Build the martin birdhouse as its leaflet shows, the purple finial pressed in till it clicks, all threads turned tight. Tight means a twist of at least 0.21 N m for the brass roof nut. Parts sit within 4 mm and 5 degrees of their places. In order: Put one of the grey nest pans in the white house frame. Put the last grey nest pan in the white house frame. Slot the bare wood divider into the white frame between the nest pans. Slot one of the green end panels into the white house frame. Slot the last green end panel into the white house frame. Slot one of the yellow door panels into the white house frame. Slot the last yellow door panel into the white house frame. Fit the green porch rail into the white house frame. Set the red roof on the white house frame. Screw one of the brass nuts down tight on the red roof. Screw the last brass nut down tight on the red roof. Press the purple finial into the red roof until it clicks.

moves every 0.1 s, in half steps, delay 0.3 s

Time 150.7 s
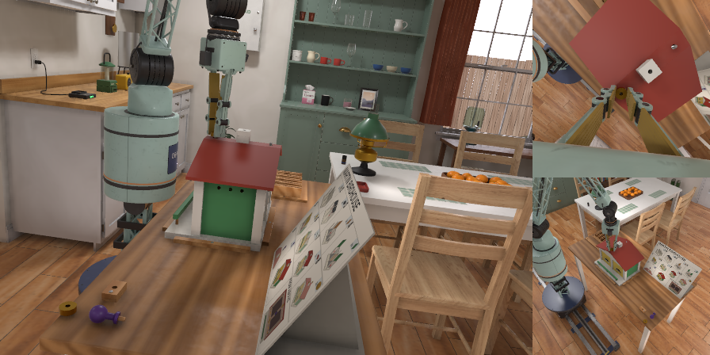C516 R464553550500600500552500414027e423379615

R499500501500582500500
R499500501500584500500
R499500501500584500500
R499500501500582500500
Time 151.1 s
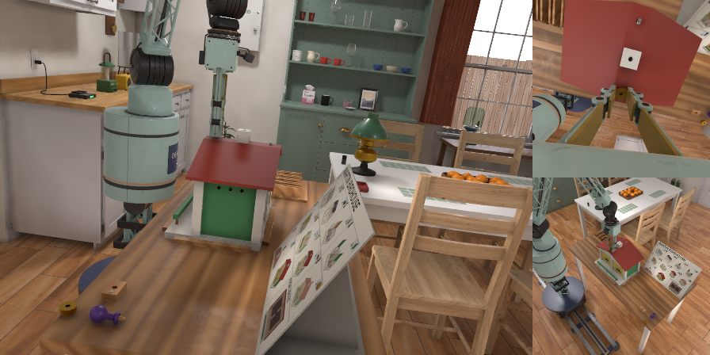C516 R464553550500600500493500400027e423379615

R499500501500582500500
R499500501500584500500
R499500501500584500500
R499500501500584500500
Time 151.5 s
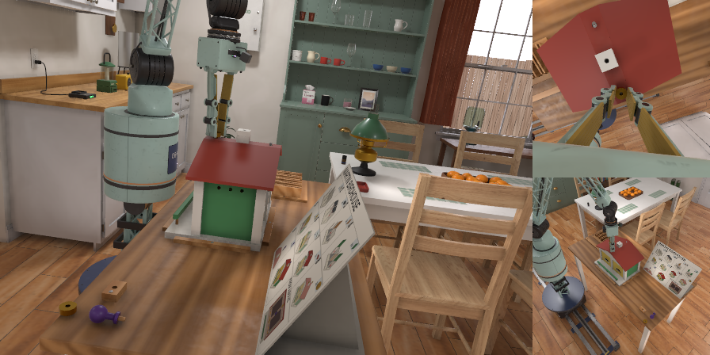C516 R464553550500600500438500421027e423379615

R500500503500582500500
R500500503500582500500
R500498503500582500500
R500498503500584500500
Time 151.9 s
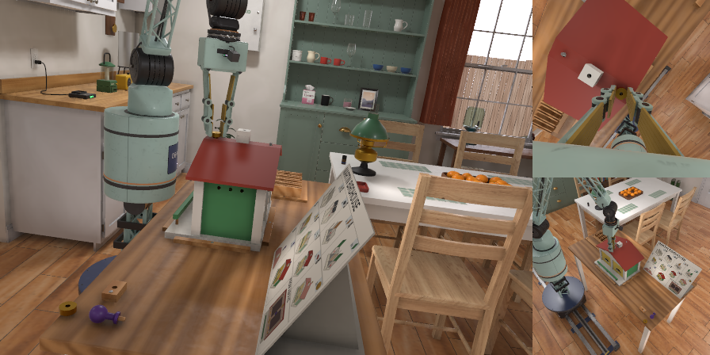C516 R464553550500600500404500471027e423379615

R500498503500584500500
R501498501500582500500
R501498501501584499500
R501498501501584499500
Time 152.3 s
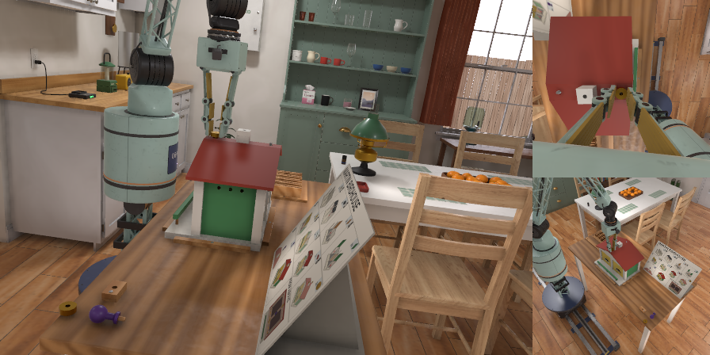C516 R464553550500600500405500530027e423379615

R501498501499584499500
R501498501499582499500
R501498501500582500500
R501498501501582499500
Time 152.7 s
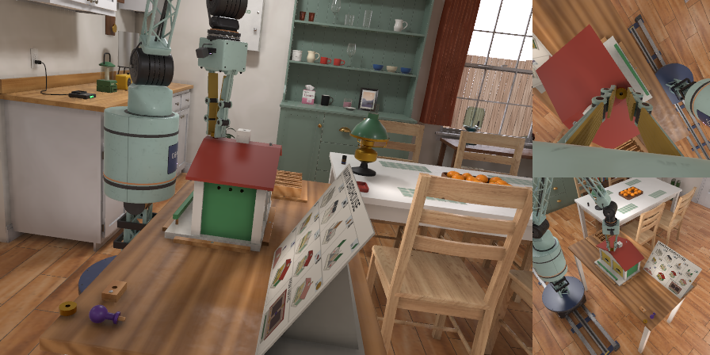C516 R464553550500600500439500579027e423379615

R501498501500584497500
R500498500500584497500
R500498500501584499500
R500498500500582500500
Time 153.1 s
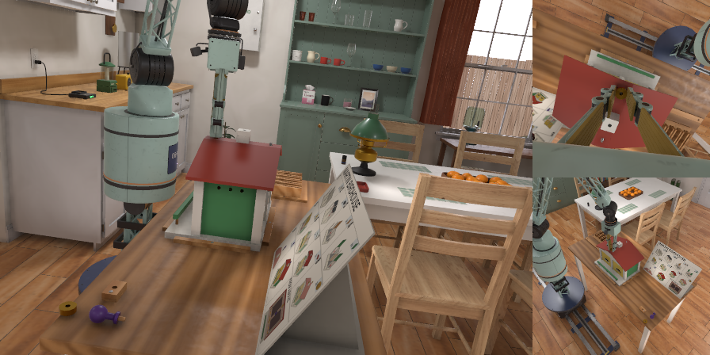C516 R464553550499600500494500600027e423379615

R501498501500572500500
R500498500500544500500
hold
hold
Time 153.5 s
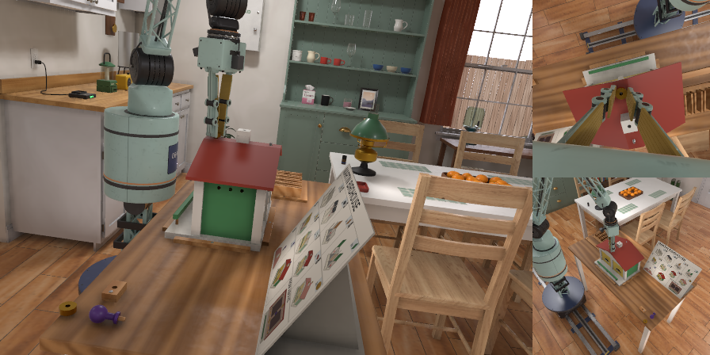C516 R464553550500600500551500586027e423379615

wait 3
R500496500
hold
hold
R500496500500500500512
hold
hold
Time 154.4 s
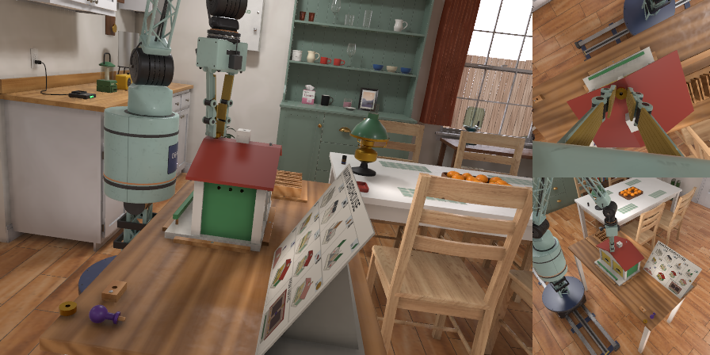C516 R464553550500600500562500579027e423379615

hold
R500502500500490500500
R500500500500460500500
R500500500500432500500
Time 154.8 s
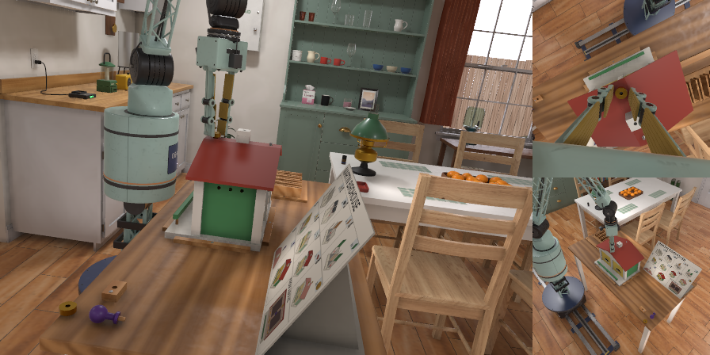C516 R464552550500600500562500579039e423379615

R500500500500418500500
R500500500500416500500
R500500500500416500500
R500500500500416500500
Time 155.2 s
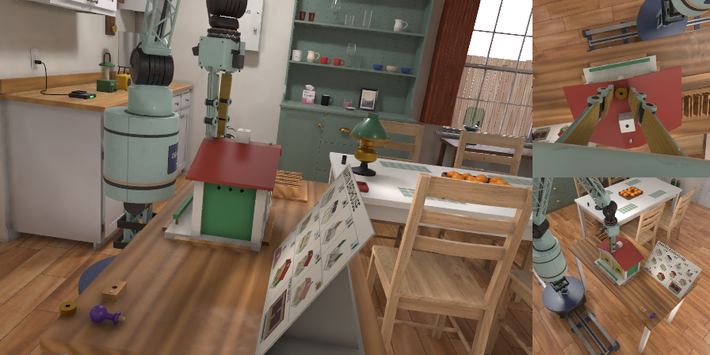C516 R464552550500600500533500595039e423379615

R500500500500416500500
R500500500500418500500
R500500500500418500500
R500500500500418500500
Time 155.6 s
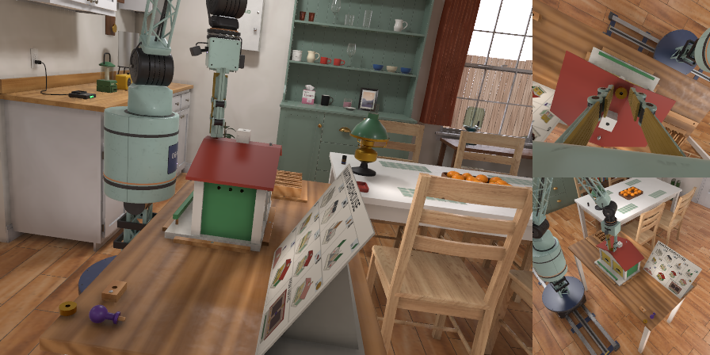C516 R464553550500600500472500596039e423379616

R500500500500416500500
R500500500500416500500
R500500500500418500500
R500500500499418501500
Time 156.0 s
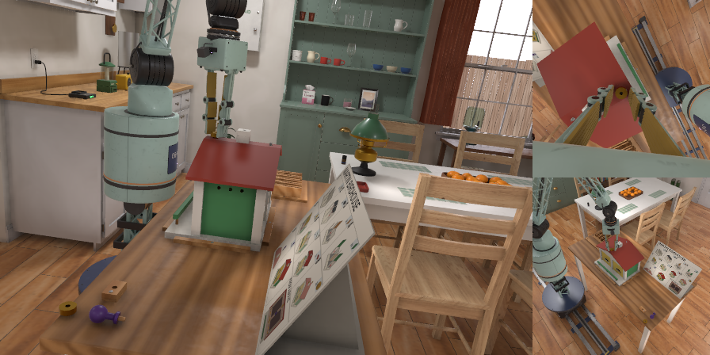C516 R464552550500600500423500564039e423379615

R500500500499416501500
R500500500500416500500
R499500501500416500500
R499500501500418500500
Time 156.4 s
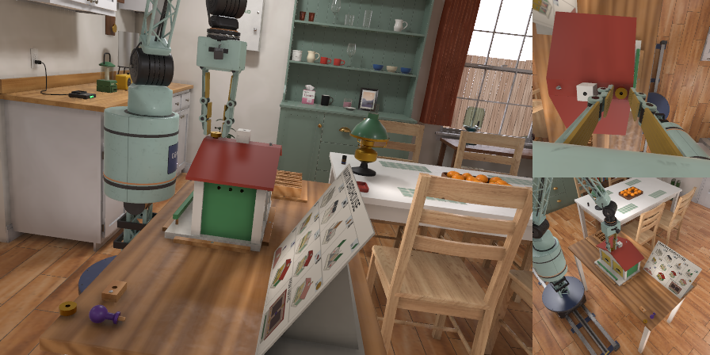C516 R464553550500600499400500509039e423379616

R500500500500418500500
R500500497500418500500
R500500500500418500500
R500500500499416501500
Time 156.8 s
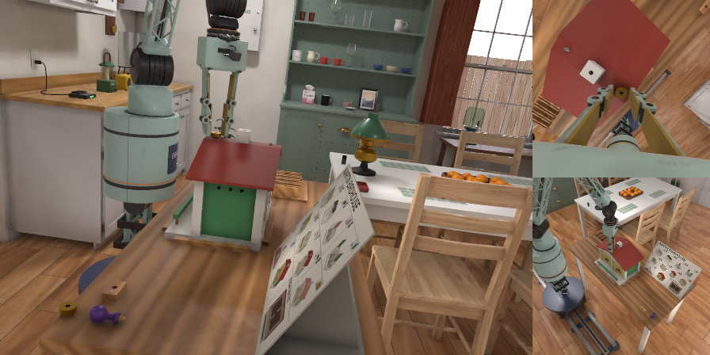C516 R464552550500600500413500450039e423378616

R500500500499416501500
R500500500500418500500
R500500500501418501500
R500500500500416500500
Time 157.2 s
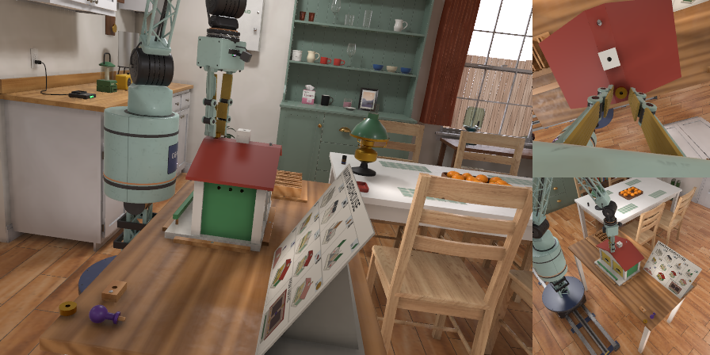C516 R464552550500600499457499410039e423379616

R500502500500416500500
R497500500500418500500
R500500500500418500500
R500500500500418500500
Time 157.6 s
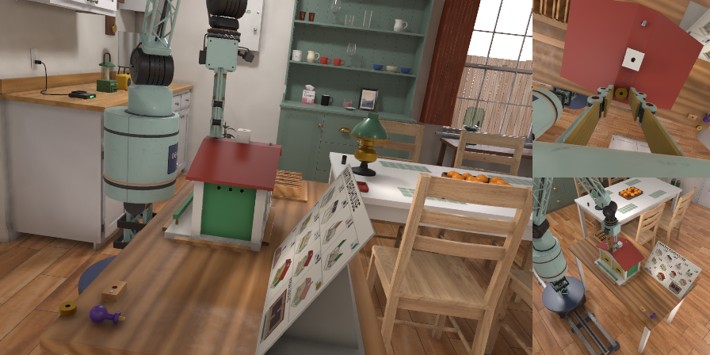C516 R464553550500600500516500401039e423379615

R500500500500422500500
R501500499500450500500
hold
R500500500500498500500
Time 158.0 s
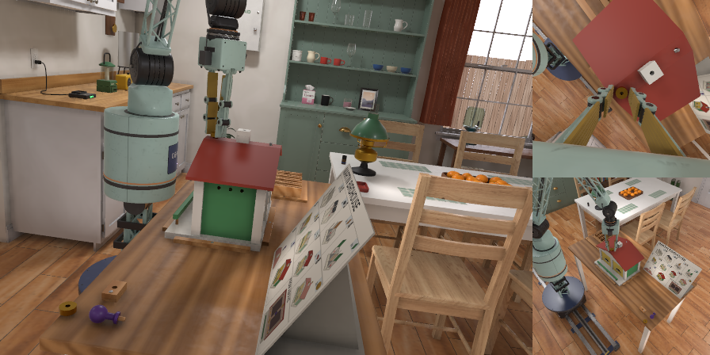C516 R464553550500600500569500427039e423379615

R500500500500500500481
hold
hold
hold
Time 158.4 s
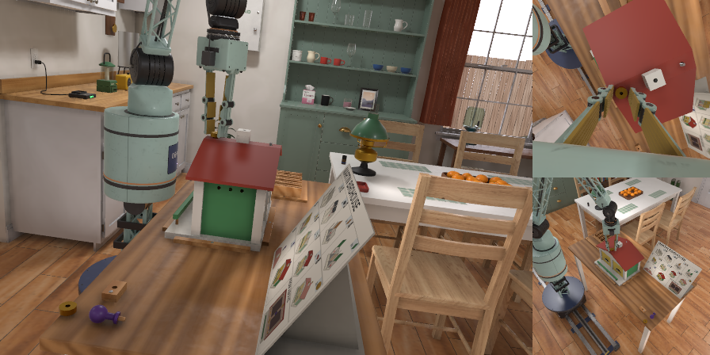C516 R464553550500600500579500439039e423379615

hold
hold
R500500500500506500492
R500500500500536500500
R500500500500566500500
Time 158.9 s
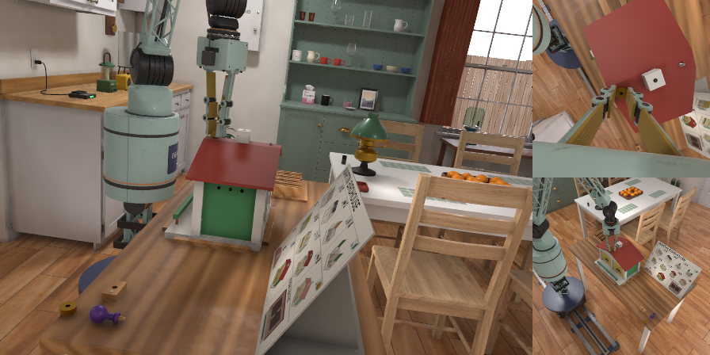C516 R464553550500600500579500438027e423379615

R500500500500582500500
R500500500500586500500
R500500500500588500500
R500500500500588500500
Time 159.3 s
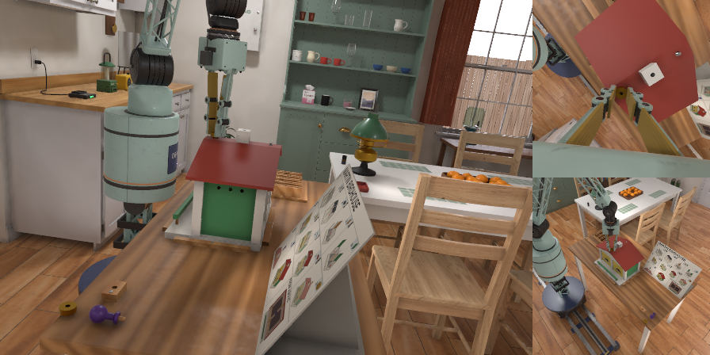C516 R464553550500600500562500421027e423379615

R500500500500586500500
R500500500500586500500
R500500500500586500500
R500500500500586500500
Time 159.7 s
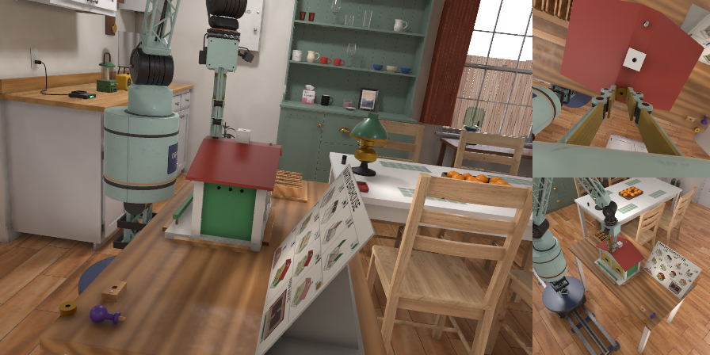C516 R464553550500600500504500400027e423379615

R500500500500586500500
R500500500500586500500
R500500500500586500500
R500500500500586500500
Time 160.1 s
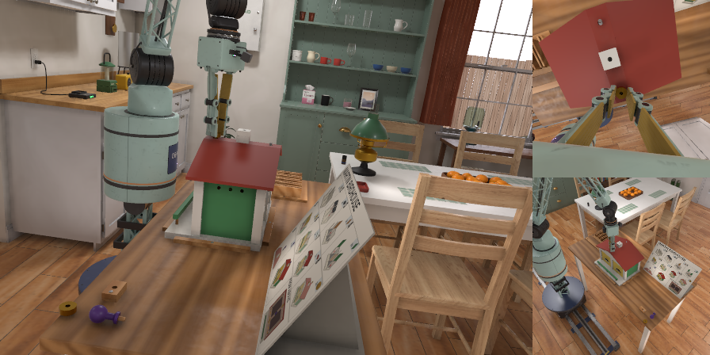C516 R464553550500600500445500417027e423379615

R500500500500586500500
R500500500500584500500
R500500500500556500500
R500500500500522500500
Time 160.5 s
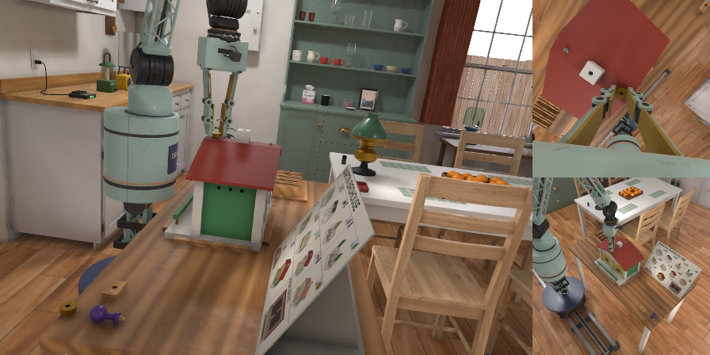C516 R464553550500600500406500465027e423379615

hold
hold
hold
hold
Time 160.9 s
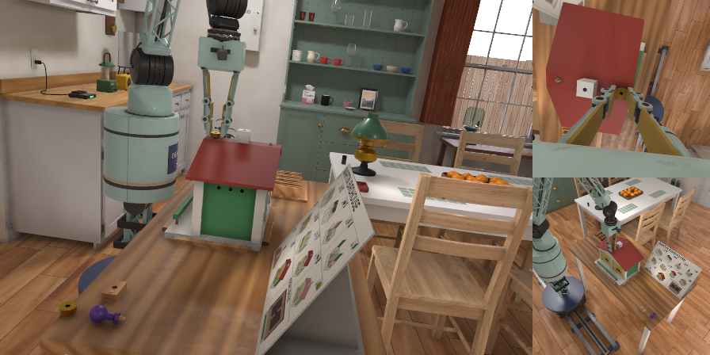C516 R464553550500600500400500505027e423379615

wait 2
R500502500500534500500
R500502500500568500500
R500502500500582500500
R500500500500584500500
R500500500500584500500
R500500500500584500500
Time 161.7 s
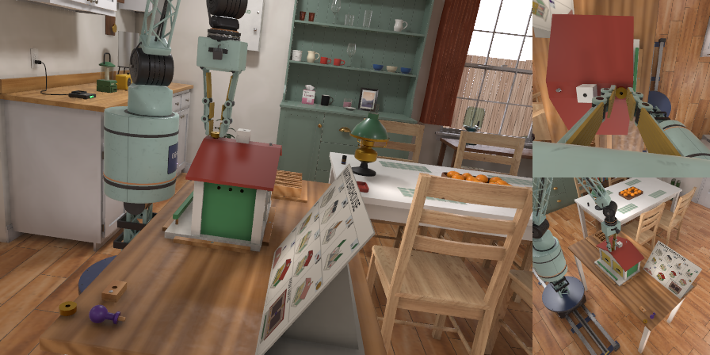C516 R464553550500600500404500528027e423379615

R500500500500584500500
R500500500499584499500
R500500500500566500500
R500500500500534500500
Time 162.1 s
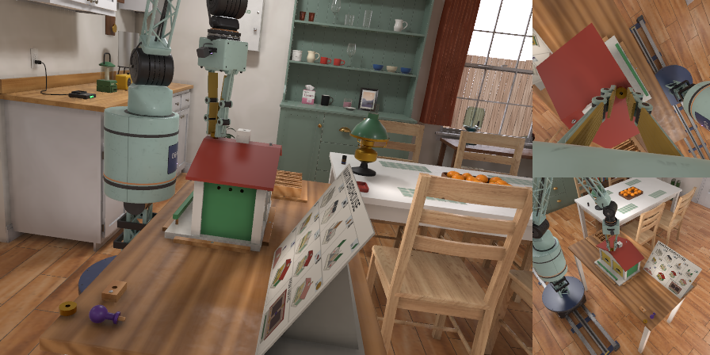C516 R464553550500600500436500577027e423379615

hold
hold
R500500500500500500515
hold
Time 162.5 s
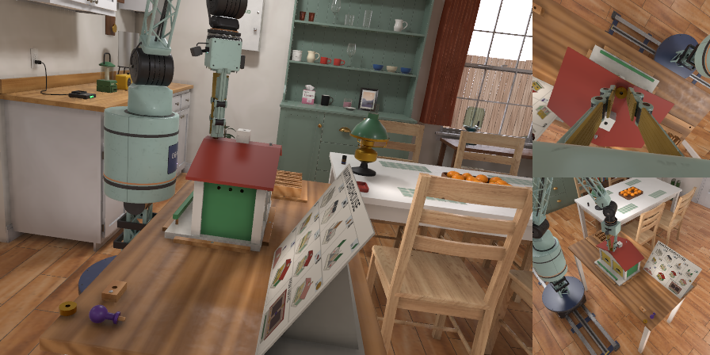C516 R464553550500600500475500597029e423379615

hold
hold
hold
hold
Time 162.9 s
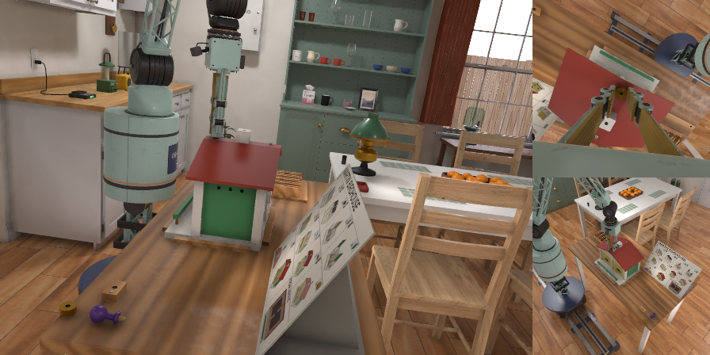C516 R464553550500600500475500597032e423379615

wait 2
R500480500
R498462496500498500504
R488456472500488500500
R478472438500476500500
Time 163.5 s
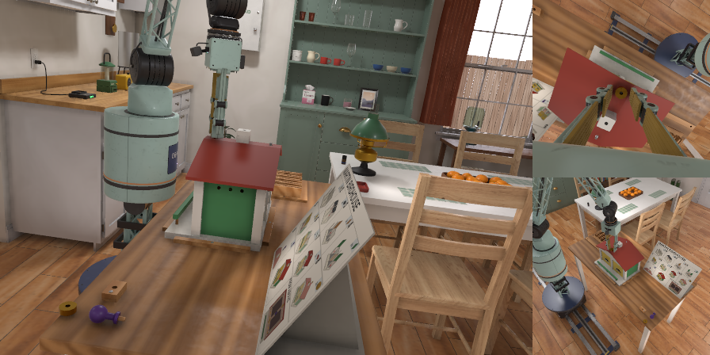C516 R464553550500600500475500597044e423379615

R469504413500466500500
R466530402500460500500
R464546395499456501500
R462546394499456501500
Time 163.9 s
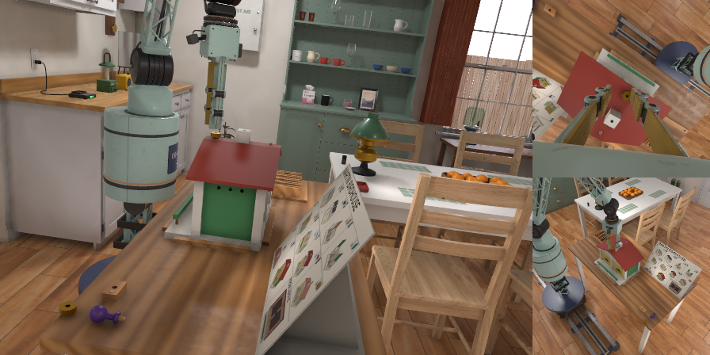C516 R461545542500600500464500593048e419377617

R461544395497456500500
R462544394496456502500
R462546394494456500500
R464546395494456500500
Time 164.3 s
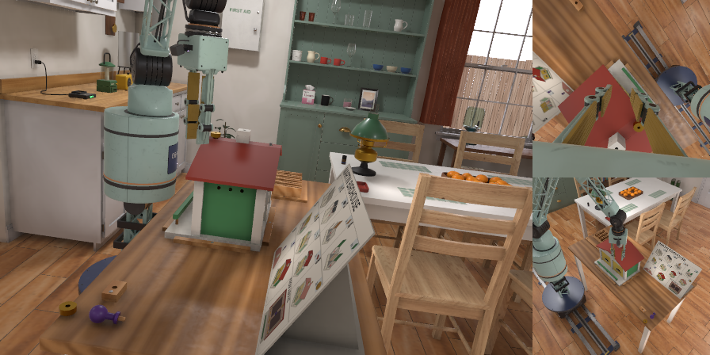C516 R454553521500600502438499578048e419386599

R460546394494456500500
R461546395496458502500
R463548397496458502500
R462548394494458500500
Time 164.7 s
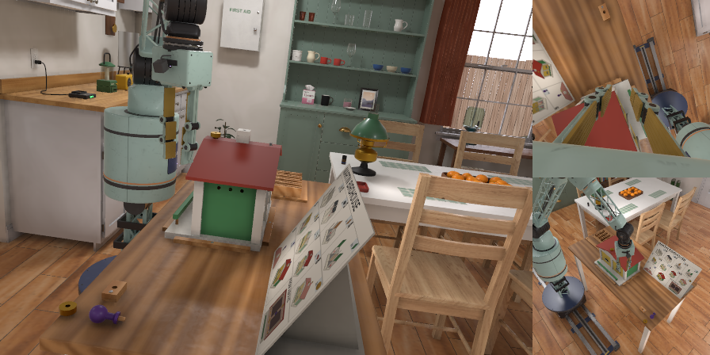C516 R446562500501600502416499555048e418396582

R463548397494456500500
R463548397494456500500
R464550395494456500500
R463550397494458500500
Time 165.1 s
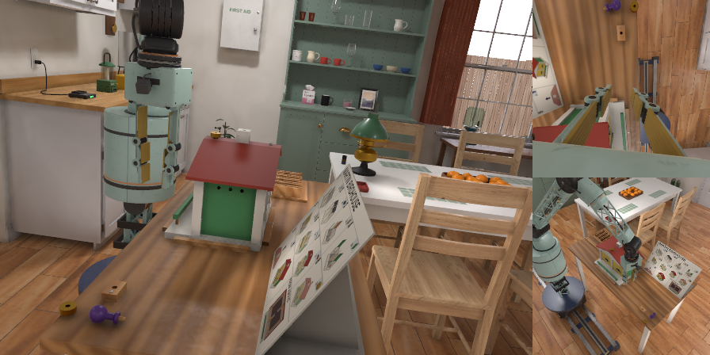C516 R438572478500600502404500527048e415409566

R463550397494458500500
R463550397494458500500
R464550395494456500500
R464550395494456500500
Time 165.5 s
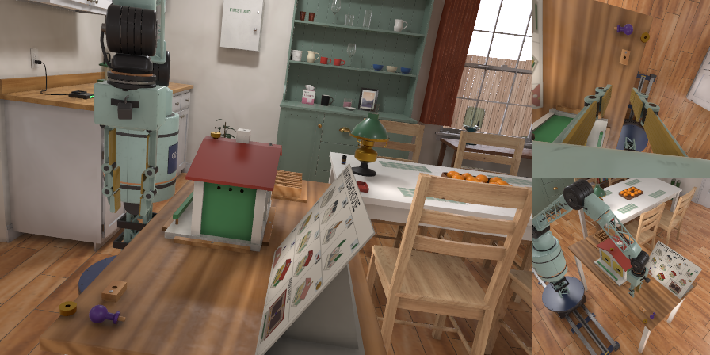C516 R430581457500600502400500496048e411425551

R463550397494458500500
R466550399494460500500
R469552413494464500500
R478552433493472499500
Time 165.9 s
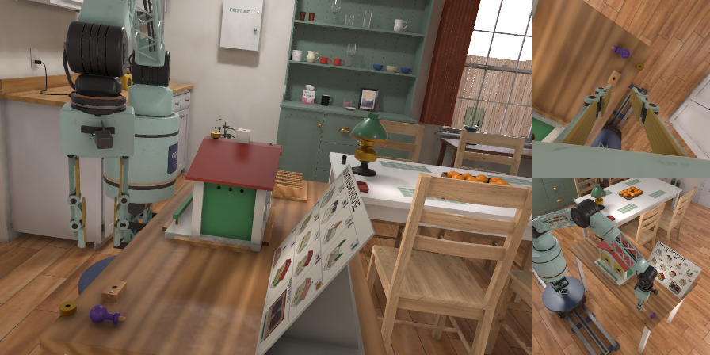C516 R423591436500600502406501466048e407444537

R487550461493484499500
R495542482494494500500
R500526494
R500510497
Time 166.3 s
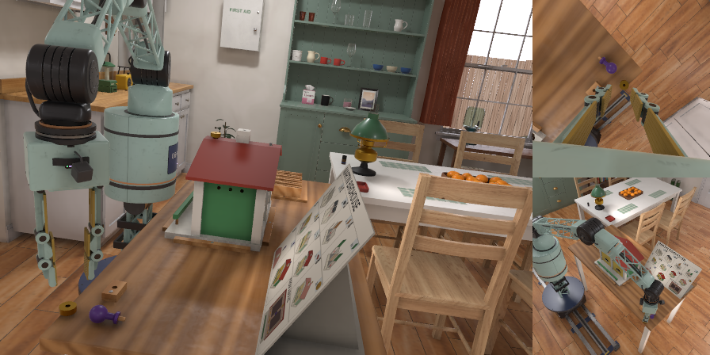C516 R417601420500600502417501445048e403466526

hold
R500500500
hold
hold
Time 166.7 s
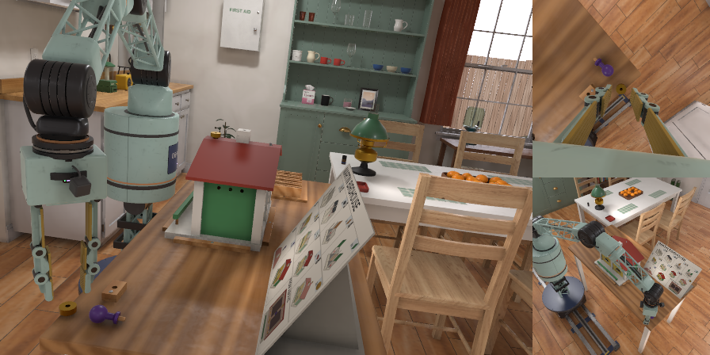C516 R416605419500600500417500444048e403470525

hold
R500512500
R500526500
R500540500
R500540500500498500500
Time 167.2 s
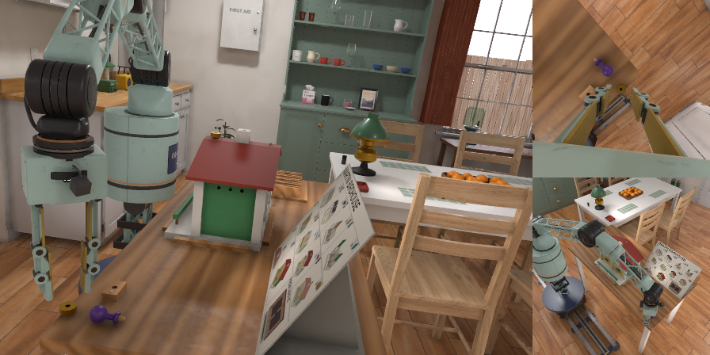C516 R416605419500600500417500444048e403469525

R500536500
R500528500
R500514500
hold
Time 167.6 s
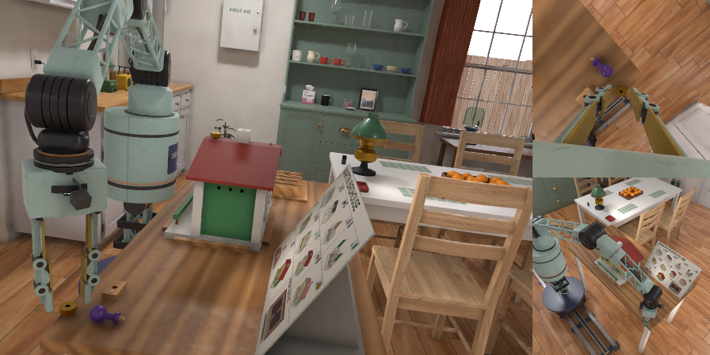C516 R416611419500600500417500444048e403473523

hold
R500500500500500500473
hold
hold
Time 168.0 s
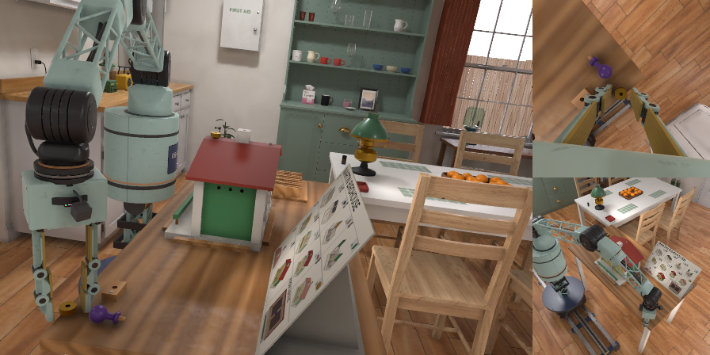C516 R416615419500600500418500443048e403476523

hold
hold
hold
hold
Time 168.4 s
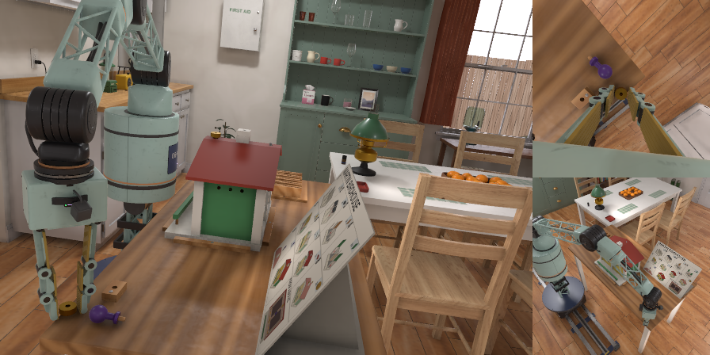C516 R416615419500600500418500443029e403476523

hold
R500480503
R505460510500496500500
R519438529500482500500
R536434553500466500500
R548436572501456501500
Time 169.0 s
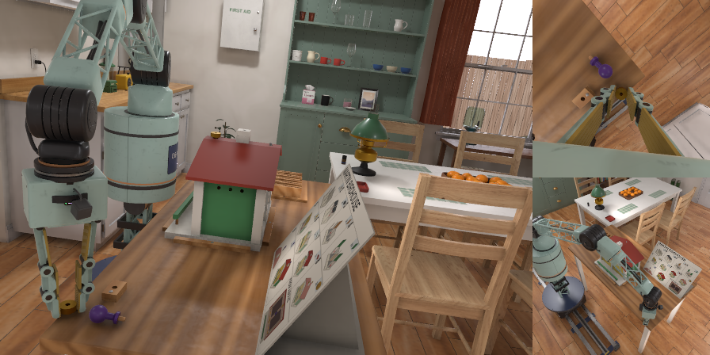C516 R416613419500600500418500443029e403475523

R554438583501450501500
R555444584504448501500
R555444587506448500500
R557444586507448501500
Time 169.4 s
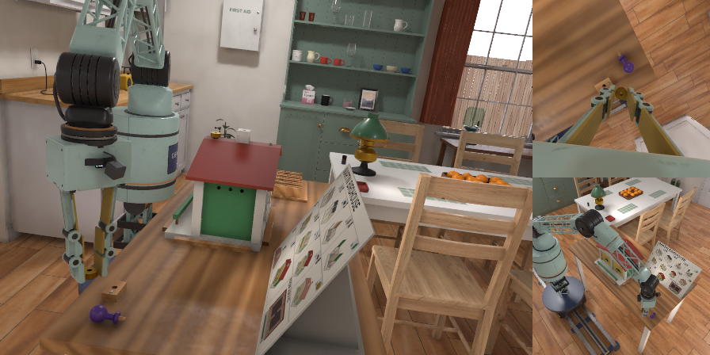C516 R424600431500600498434498425029e407457531

R555444587507446501500
R557444586504446501500
R555446584506446500500
R557444586506448500500
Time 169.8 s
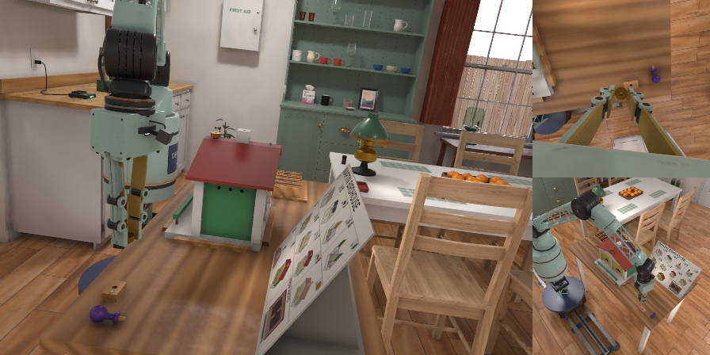C516 R436589448500600498467498406029e413438542

R557444586506448500500
R555444584504448501500
R555446584504446501500
R557446586504446501500
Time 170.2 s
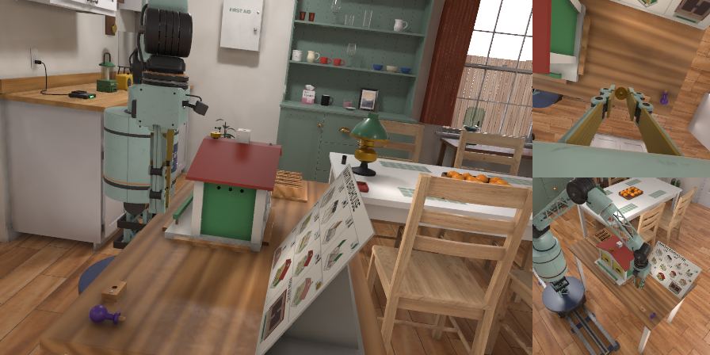C516 R447577466500600498505498400029e419422555

R557444586506446500500
R557444586506446500500
R555444584506448500500
R557446586503448500500
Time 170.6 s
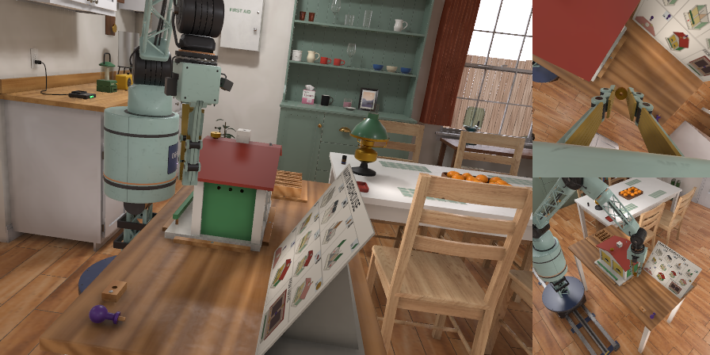C516 R459566484500600498542498409029e425409569

R557446586503446500500
R558450587503446500500
R558454587506444500500
R561462590506444500500
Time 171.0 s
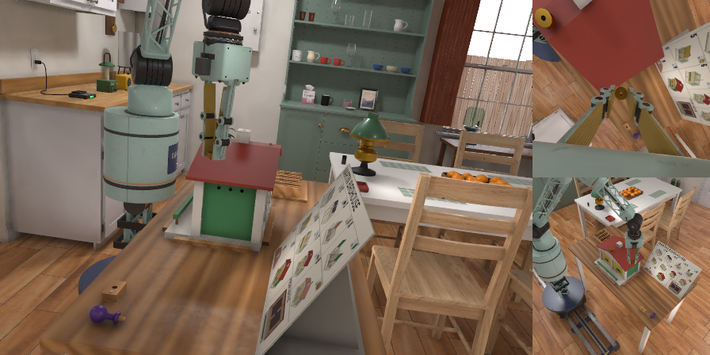C516 R470555501500600498573499431029e429398584

R561468590506444500500
R560476591503444500500
R560482591503442500500
R561488590503444500500
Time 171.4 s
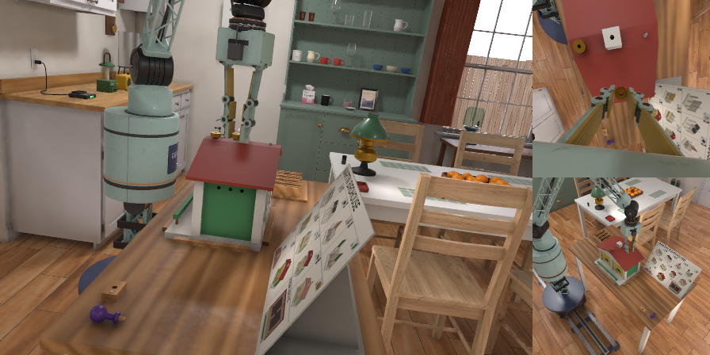C516 R482546520500600498594500465029e432390599

R561492587506446500500
R552498579506450500500
R543504565504458498500
R528518540503474497500
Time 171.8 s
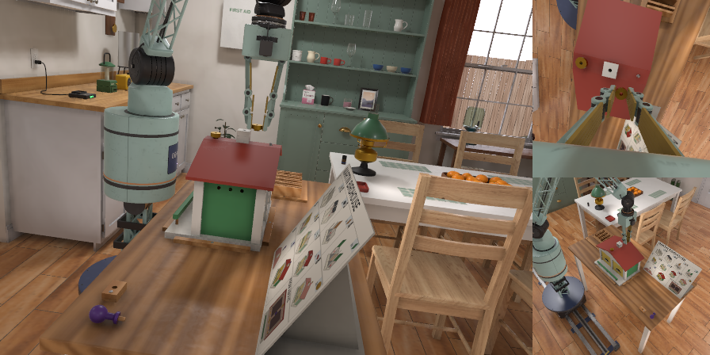C516 R495542539499600498600501505029e436385611

R516528518503488497500
R506522503
R501508499
hold
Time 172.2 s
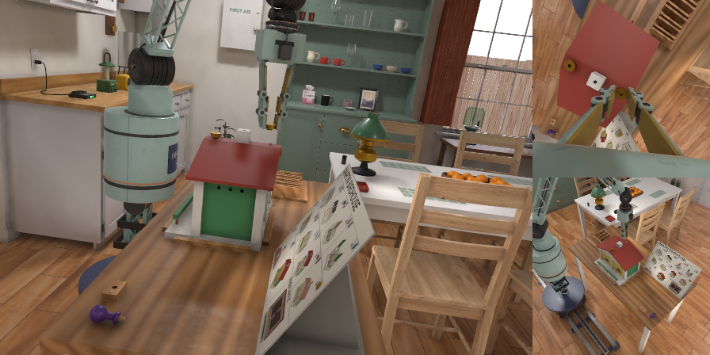C516 R502544550500600499595501530029e440384617

hold
hold
hold
hold
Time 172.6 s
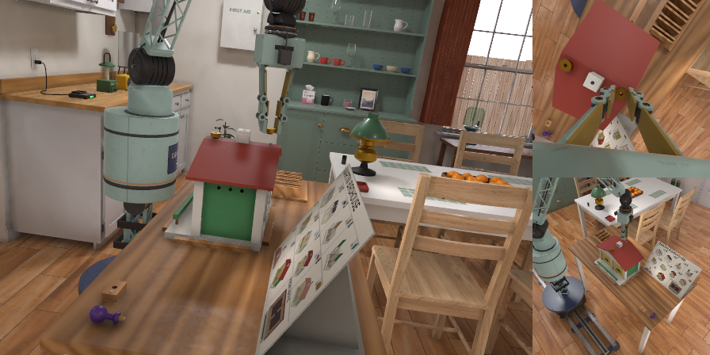C516 R503546550501600500595499530029e441385616

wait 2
R504506493
R505514486
R506520481501500501500
R504520484
R504516490
R503512494
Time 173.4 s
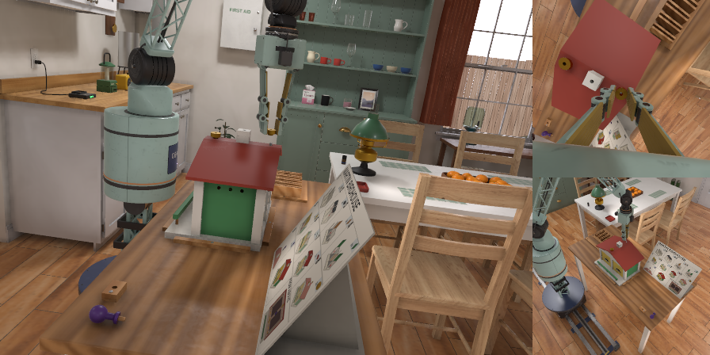C516 R503548549500600500595500530029e442386614

R501510499
R500512500
hold
hold
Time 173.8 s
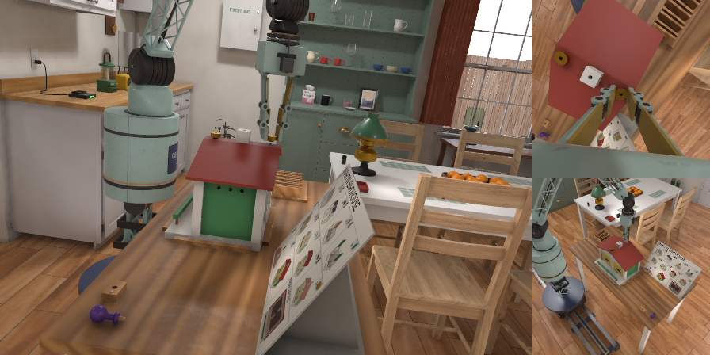C516 R504551546500600501595500530029e444388611

hold
R500502500
R500502500500506500500
R500502500500534500500
R500502500499564501500
